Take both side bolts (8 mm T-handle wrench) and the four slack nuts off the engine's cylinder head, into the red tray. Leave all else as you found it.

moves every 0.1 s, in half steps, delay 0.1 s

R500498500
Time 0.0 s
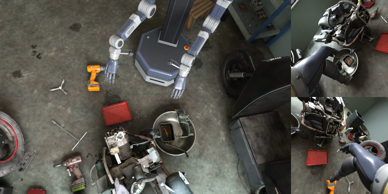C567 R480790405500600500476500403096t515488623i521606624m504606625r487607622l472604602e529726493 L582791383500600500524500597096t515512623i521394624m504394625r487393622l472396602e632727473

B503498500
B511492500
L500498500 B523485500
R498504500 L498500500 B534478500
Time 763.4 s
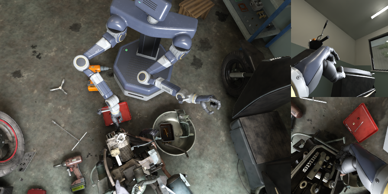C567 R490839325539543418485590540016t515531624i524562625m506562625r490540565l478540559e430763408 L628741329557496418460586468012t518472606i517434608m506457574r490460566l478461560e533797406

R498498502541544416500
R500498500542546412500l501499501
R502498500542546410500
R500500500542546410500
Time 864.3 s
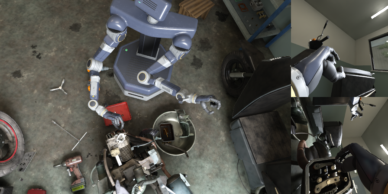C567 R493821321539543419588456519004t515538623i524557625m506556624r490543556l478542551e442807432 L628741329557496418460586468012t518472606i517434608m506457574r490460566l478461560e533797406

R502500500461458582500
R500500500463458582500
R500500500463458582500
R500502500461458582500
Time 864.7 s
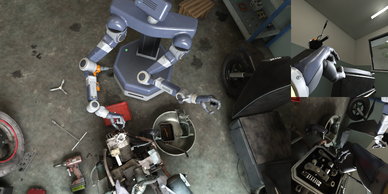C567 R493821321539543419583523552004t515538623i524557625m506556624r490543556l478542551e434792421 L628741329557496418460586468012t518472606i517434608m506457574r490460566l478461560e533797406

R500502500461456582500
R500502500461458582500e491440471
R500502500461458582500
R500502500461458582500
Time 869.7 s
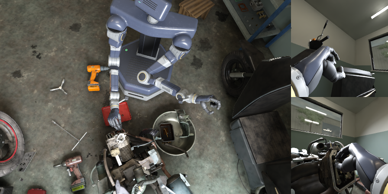C567 R493822321539543419464426444007t515534625i524559625m507554626r490540566l479539559e474824454 L628741329557496418460586468012t518472606i517434608m506457574r490460566l478461560e533797406

Rt502519493i498492497m499495496
Rt501514495i499493498r500500497
Rt501510496i499494498m500496498r500500497l501501498
Rl501501498
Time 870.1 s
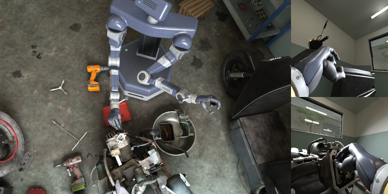C567 R493822321539543419464426443004t515538624i524558625m506554625r490540562l479539556e475824454 L628741329557496418460586468012t518472606i517434608m506457574r490460566l478461560e533797406

Rr500500497l501501498
Rt501511497r500500497l500500498
hold
R500498498493494513500t501512496r500501498l500500498
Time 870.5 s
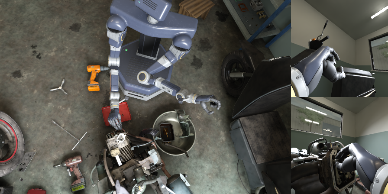C567 R493822321539543419464426444004t515537624i524558625m506554624r490540559l479540553e475824454 L628741329557496418460586468012t518472606i517434608m506457574r490460566l478461560e533797406

R500496498482482536500t501514495i499494498m500495498
R500496500476474550500t501515495i498493498m500495498l500501498
R500498500471468559500t501517494m500495498r499501499
R500498500466460573500l500501499
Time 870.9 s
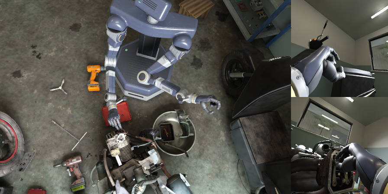C567 R493822321538543418494413452003t515537624i524558625m506554625r491541557l478541551e467823452 L628741329557496418460586468012t518472606i517434608m506457574r490460566l478461560e533797406

R500498500461456580500t501516494i499492497r499501499
R500498500461456582500
R502500500461456584500
R502500500461456584500t500514495i498493498r500501499
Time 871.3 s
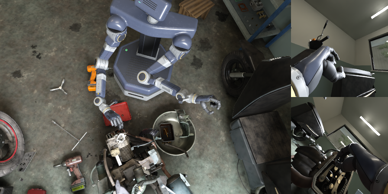C567 R492821321539542418557419485003t516538624i524557625m506554625r490542556l478542551e452816442 L628741329557496418460586468012t518472606i517434608m506457574r490460566l478461560e533797406

R502500500463456582500t500512496i498494498m500496498
R502500500463456582500t500514495m500495497
R502502500463456582500t500515494i498492497m500494497r500501500
R502502500461456582500
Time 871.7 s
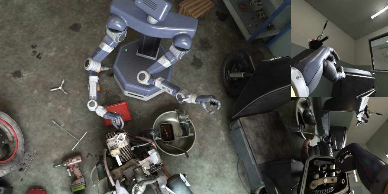C567 R493821321539542418591470528003t515538624i524558625m506554625r490543556l478542551e439803429 L628741329557496418460586468012t518472606i517434608m506457574r490460566l478461560e533797406

R500502500461458582500e475438457
R500502500461458582500
R500502500463458582500
R500502500463458582500
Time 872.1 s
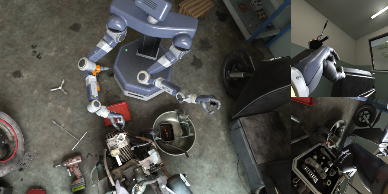C567 R493821321540542419574537556003t515538624i524558625m506554625r490543556l478542551e433789420 L628741329557496418460586468012t518472606i517434608m506457574r490460566l478461560e533797406

R500502500461458582500
R498502500461458582500
R498502500461458582500
R498502500461458582500
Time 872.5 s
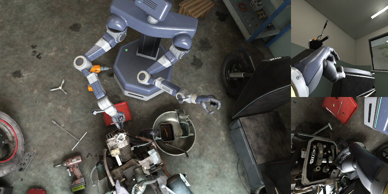C567 R493821321540543419517583553003t515537624i523557625m506554624r490543556l478542551e430774413 L628741329557496418460586468012t518472606i517434608m506457574r490460566l478461560e533797406

R498502500461458582500e511444471
R498500500461458582500
R498500498469468563500t500508498i499496499m500498499
R498498498485484530500t500501500i500501500m500501500
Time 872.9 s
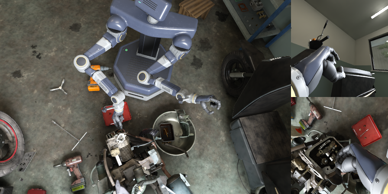C567 R493821321539544419451584522003t515537624i523557625m506553624r490543556l478542551e432761406 L628741329557497418460586468012t518472606i517434608m506457574r490460566l478461560e533797406

Rt500499500i500502500m500502500
Rt500497500i500503500m500503500
Rt500496500i500503500m500504500
hold
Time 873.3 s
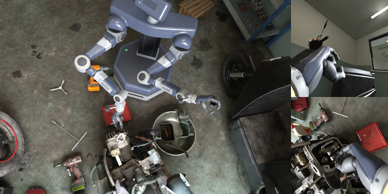C567 R493821321539544419443581516009t515534624i524560625m505555624r490543556l478542551e434758405 L628741329557496418460586468012t518472606i517434608m506457574r490460566l478461560e533797406

Ri500501500m500503501
Rt500500499
Rt500501500i500499500m501501500
hold
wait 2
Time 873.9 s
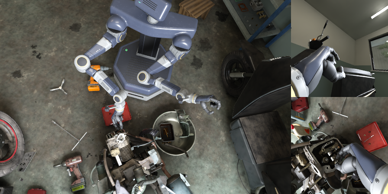C567 R493821321539543419444581516012t515533624i524561625m506559625r490543556l478542551e433758405 L628741329557496418460586468012t518472606i517434608m506457574r490460566l478461560e533797406

R500500502508512479500
R500500502521524456500
R498500500531534435500m499499500
R500498500537542420500t500499500i500501500m499502500r500498504l500499503
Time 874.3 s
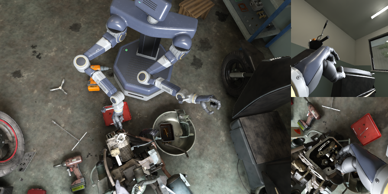C567 R493821321539543419466589531012t515533624i524561625m506559625r490543556l478542551e432761406 L628741329557496418460586468012t518472606i517434608m506457574r490460566l478461560e533797406

R498498500542546412500m500503500r500499504
R500500500542546410500
R500500502542546410500t500499500r500500503l501498503
R500500502542546410500m500501501r500500503l501498503
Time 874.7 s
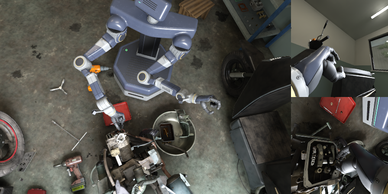C567 R493821321539543419539572557015t515532624i524562625m506562625r490542560l478541554e430774413 L628741329557496418460586468012t518472606i517434608m506457574r490460566l478461560e533797406

R500500500542546410500l500500502
R502500500540546412500i500501500r500500502l500500502
R502500502540546412500r500500502
R500500502542546412500l501499502
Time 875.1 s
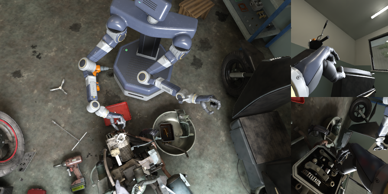C567 R493821321539543419588509547016t515532624i524562625m506563626r490542563l478539557e433790421 L628741329557496418460586468012t518472606i517434608m506457574r490460566l478461560e533797406

R500500502542546412500r500500501l501500502
R502500502542548412500r500499501
R502498502542548412500
R502498502540546412500r500499501
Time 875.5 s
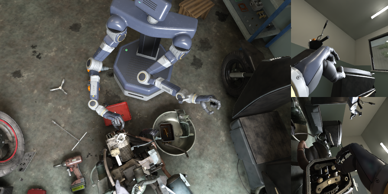C567 R493822321539544419580440506016t515532624i524563625m506563626r490541565l479539559e442806432 L628741329557496418460586468012t518472606i517434608m506457574r490460566l478461560e533797406

R502500502540546412500r500499501
R504500500542548412500
R502496500542548412500
R502496502539546416500
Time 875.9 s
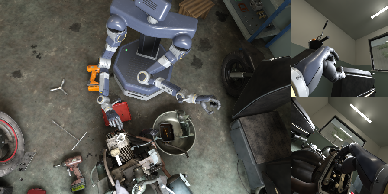C567 R493822321539543419519410461016t515532624i524563625m506563626r490540566l479539559e457819446 L628741329557496418460586468012t518472606i517434608m506457574r490460566l478461560e533797406

R502498502532538429500
R504500502524528448500t500503500i500497500m500495500
R502500502513516473500t500504500i500496500
R502500502505506492500t500504500i500496500m500494499
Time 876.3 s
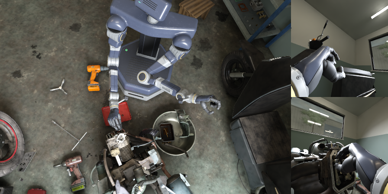C567 R493822321539543419466425444013t515533624i524561625m506560626r490540566l479539559e473824453 L628741329557496418460586468012t518472606i517434608m506457574r490460566l478461560e533797406

Rt500504500i500501500m500494500
Rt500504500i500501500m500497500
R500498500t500502499i499497499m500499499
Rt501506498i499494499m500497498r500500498l500500499
Ri499495499m500497498r500500497l500500497
Rt501508497m500496498r500500497
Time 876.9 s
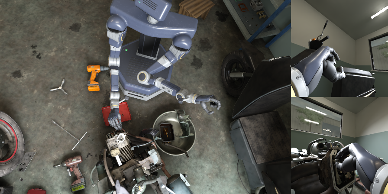C567 R493822321539543418464425444006t515536624i523559625m506556625r490540565l479539559e475824454 L628741329557496418460586468012t518472606i517434608m506457574r490460566l478461560e533797406

Rt501509497i500496499r500500497l501500497
Rt501510497i500495499r500500497
Rt501511497m500496499r500500497l501501498
Ri499495498r500500497l500501498
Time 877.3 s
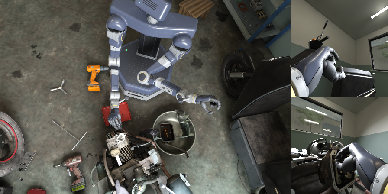C567 R493822321539543418464425444005t515537624i524558625m506555624r490540561l479539555e475824454 L628741329557496418460586468012t518472606i517434608m506457574r490460566l478461560e533797406

R500498500498498504500t501513495i498494498m500495498l500500498
R500496498489488523500t501515495i498493498m499494498r500501498l500501498
R500496498479478542500t501516494m499493497
R500498500474472551500t500518493r500501499l500501499
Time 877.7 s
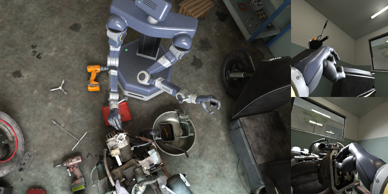C567 R493822321538543418476419446004t516536624i524557625m506553624r490541558l479541553e472824453 L628741329557496418460586468012t518472606i517434608m506457574r490460566l478461560e533797406

R500498500469464565500r500501499l500501499
R500498500465458577500
R500500500463456582500
R500500500461456584500i499493497r499501499l500500499
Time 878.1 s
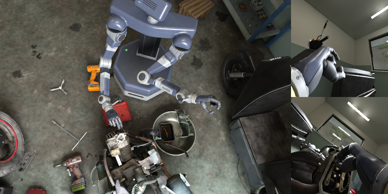C567 R493822321539543418532411469003t516537624i524557626m506554625r490542557l478542552e458820447 L628741329557496418460586468012t518472606i517434608m506457574r490460566l478461560e533797406

R500500500461456584500
R500500500461456582500
R502500500461456582500t499516494i498492497r500501499
R502500500463456582500
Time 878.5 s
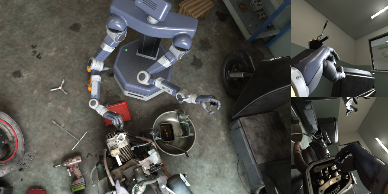C567 R492821321539542418583446512003t516538624i524558625m505554625r490542556l478542551e443809434 L628741329557496418460586468012t518472606i517434608m506457574r490460566l478461560e533797406

R502500500463458582500
R502500500463458582500
R502500500463458582500
R500502500461456582500
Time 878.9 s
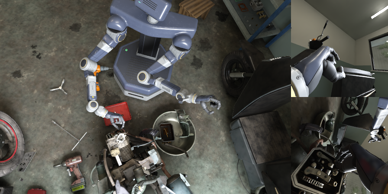C567 R492821321539543419587511548003t516538624i524557625m505554625r490543556l478542551e434794423 L628741329557496418460586468012t518472606i517434608m506457574r490460566l478461560e533797406

R500502500461456582500
R500502500461458582500e490438467
R500502500461460582500
R500502500461460582500t498516494
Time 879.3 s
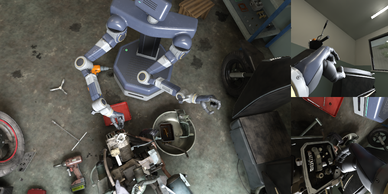C567 R493821321540543419543570558003t516538624i524557625m505554625r490543556l478542551e430779415 L628741329557496418460586468012t518472606i517434608m506457574r490460566l478461560e533797406

R500502500461458582500
R498502500461458582500
R498500500461458582500
R498500500463460578500t499513495i499495498m500496498
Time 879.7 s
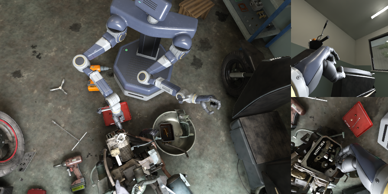C567 R493821321540543419475590535003t515537624i524556625m505554624r490543556l478542551e430765409 L628741329557496418460586468012t518472606i517434608m506457574r490460566l478461560e533797406

R500500500474474550500t500505498i500498499m500498499
R500498500490492519500t500499500i500501500m500501500
Rt500498500i500502500m500502500
Rt500497500i500504500m500504500
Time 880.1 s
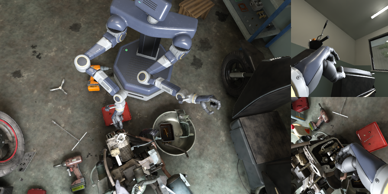C567 R493821321539544419443581516006t515535624i524557625m505554624r490543556l478542551e433757404 L628741329557496418460586468012t518472606i517434608m506457574r490460566l478461560e533797406

Rt500497500i500504500m500504500
Ri500502500m500503500
Rm500502500
hold
R502500500
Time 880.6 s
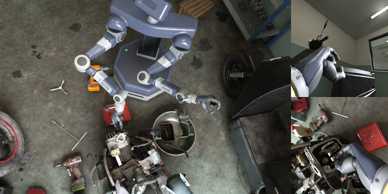C567 R493821321538543418444581516013t514532624i524560625m505560624r490543556l478542551e433757404 L628741329557496418460586468012t518472606i517434608m506457574r490460566l478461560e533797406

Ri500501500m501502500r500498504l500499504
Rl500499503
Ri500501501m501502501r500498507l501498505
R500500502500500496500i500501501l500500503
R500500502508510481500r500500504l500501503
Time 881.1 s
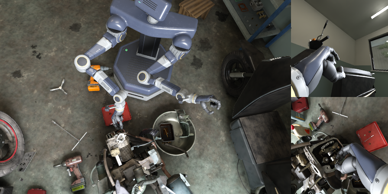C567 R493821321539543419444581517015t514532624i524562625m506562625r490541560l478540554e434757404 L628741329557496418460586468012t518472606i517434608m506457574r490460566l478461560e533797406

R500498502519520460500r500500502l500500502
R500498500531532437500r500500502
R498498500539542422500r500500502
R500500500542546414500l501500501
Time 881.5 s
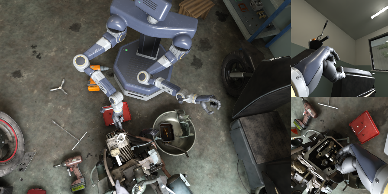C567 R493821321539543419473590534016t514532624i524562626m506562625r490540565l478540558e431762408 L628741329557496418460586468012t518472606i517434608m506457574r490460566l478461560e533797406

R500500500542546410500
R500500500542546410500
R500498502542546410500l500499501
R500498502542548410500
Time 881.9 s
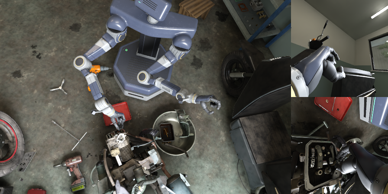C567 R493821321539544419545568558016t514532624i524562626m506562625r490540566l479540559e430777414 L628741329557496418460586468012t518472606i517434608m506457574r490460566l478461560e533797406

R500500502540546412500
R500500502540546412500
R500500502542546412500
R502500502542546412500
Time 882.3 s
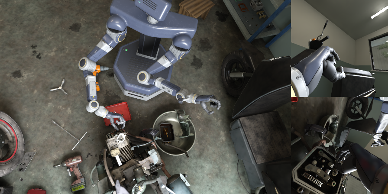C567 R492821321539543419590501544016t514532624i524562626m506562625r490540566l478539559e434794423 L628741329557496418460586468012t518472606i517434608m506457574r490460566l478461560e533797406

R502500500542548412500
R504500500540548412500
R502500502540546412500
R502500502542546412500
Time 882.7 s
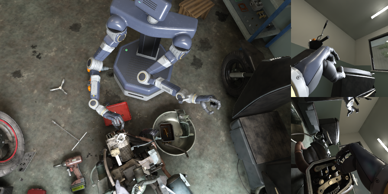C567 R492821321539543419575434501016t514532624i524562626m506562625r490540566l478539559e444809436 L628741329557496418460586468012t518472606i517434608m506457574r490460566l478461560e533797406

R502498502542548412500
R502498502540548412500
R502496500540546414500
R502498500534538429500
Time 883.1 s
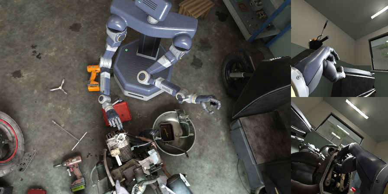C567 R492821321539543419511410458016t514532624i524562626m506562625r490540566l478539559e461821449 L628741329557496418460586468012t518472606i517434608m506457574r490460566l478461560e533797406

R504498502526530447500t501503500i500496500m500496500
R504500504515518470500t501504500i500494500m500495500
Rt500504500i500494500m500495500
R498498500t500504500i500499499m500500499
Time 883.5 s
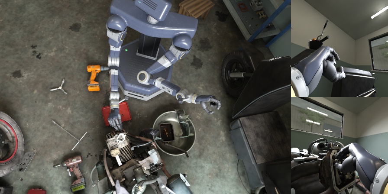C567 R493822321539543419465426443011t515534624i524560626m506560626r490540566l478539559e474824454 L628741329557496418460586468012t518472606i517434608m506457574r490460566l478461560e533797406

Rt500504500
Rt500505498i499494498m500496498r500500499
Rt501510496i498490498m500493498r500500497l501501498
Rt502516494i497488497m500491497
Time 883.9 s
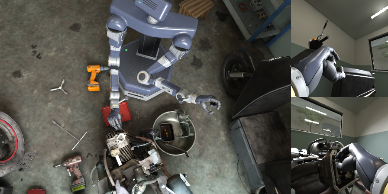C567 R493822321539543419464426444006t515536624i524557625m506557624r490540566l479539559e475824454 L628741329557496418460586468012t518472606i517434608m506457574r490460566l478461560e533797406

Ri498491497r500500497l501500497
Rt501516494r500500497l500500498
Rr500500497l500500498
Rt500514495i498493498m499494498r500500497l500500498
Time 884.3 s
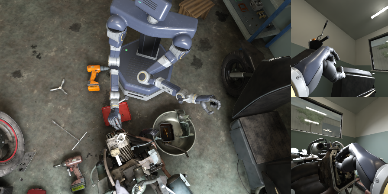C567 R493821321539543418464425444004t516537624i524555625m507556625r490540562l479540556e475824454 L628741329557496418460586468012t518472606i517434608m506457574r490460566l478461560e533797406

Rt500515494i498492497r500500497l500501498
R500500500498498502500t501516494m499493497l500501498
R500498498490490521500t501516494r500501497l500501498
R498498498481480540500l500501498
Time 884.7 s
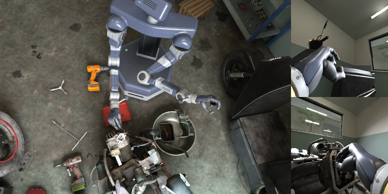C567 R493821322539542418467424445003t516537624i524555625m506555625r490540559l478541553e474824454 L628741329557496418460586468012t518472606i517434608m506457574r490460566l478461560e533797406

R498500500476472552500e446488478
R498500500471466563500t500516494r500501499l500501499
R498500500465460577500
R498500500461456582500
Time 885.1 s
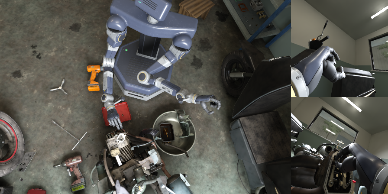C567 R493821321539543418514410459003t516537624i524555625m506555624r490542556l478542551e464822450 L628741329557496418460586468012t518472606i517434608m506457574r490460566l478461560e533797406

R498500498461454584500t499516494r499501499
R498500498461456584500
R500500500461456584500
R500500500461456584500
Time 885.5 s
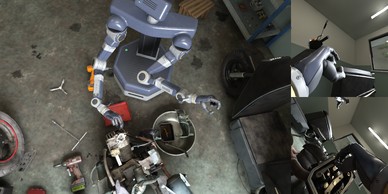C567 R492821321539542418573431499003t516537624i525556626m506555625r490542556l478542551e448813438 L628741329557496418460586468012t518472606i517434608m506457574r490460566l478461560e533797406

R500500498461456584500
R500500498463456584500
R500500500463458584500
R500500500461458584500
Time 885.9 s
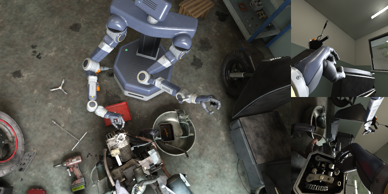C567 R492821321539543419591491540003t516537624i525555625m505556625r490543556l478542551e437799426 L628741329557496418460586468012t518472606i517434608m506457574r490460566l478461560e533797406

R500500500461456584500
R500500500461456582500t499514495r500501500
R500500500461456582500
R500500500463458584500
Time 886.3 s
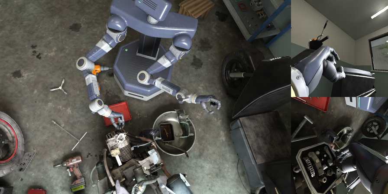C567 R493821321540542419559556558003t515537624i524555625m505556625r490543556l478542551e431785418 L628741329557496418460586468012t518472606i517434608m506457574r490460566l478461560e533797406

R500500500461458584500
R500500500461458582500
R500500500461458582500
R500500500461458582500
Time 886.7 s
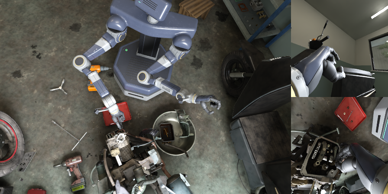C567 R493821321539543419494590544003t515537624i524554625m505555624r490543556l478542551e430770411 L628741329557496418460586468012t518472606i517434608m506457574r490460566l478461560e533797406

R500500500463458580500t500513495i498494498m500494497
R500498500476472554500t500506498i499498499m500498499
R500498500490490521500t500500499i500501500m500501500
Rt500498500i500502500m500502500
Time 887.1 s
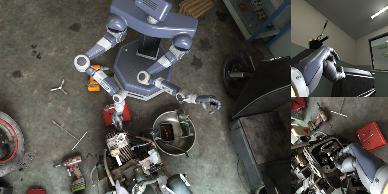C567 R493821321539543419444581517004t515536624i524555625m505555624r490543556l478542551e433759405 L628741329557496418460586468012t518472606i517434608m506457574r490460566l478461560e533797406

Rt500498500i500503500m500504500
Rt500497500i500504500m500504500
hold
Rt500499500i500504500r500499502l500499501
